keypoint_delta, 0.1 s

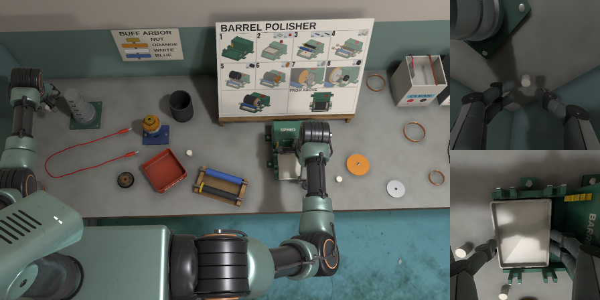R 224 1228 435, -1 100 0, -4 0 100, 83, tips 0 -54 145, 12 46 147, -12 46 146. L -606 1204 643, -22 95 21, -69 0 -73, 31, tips 0 25 146, 12 -24 147, -12 -24 147. Base. Camera 1256, -1 93 37, 100 1 0

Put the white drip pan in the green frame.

R500500500500500495500500504t500498500i500503500m500503500 L500500500497500497503500503t500500500i500500500m500500500 B500500500
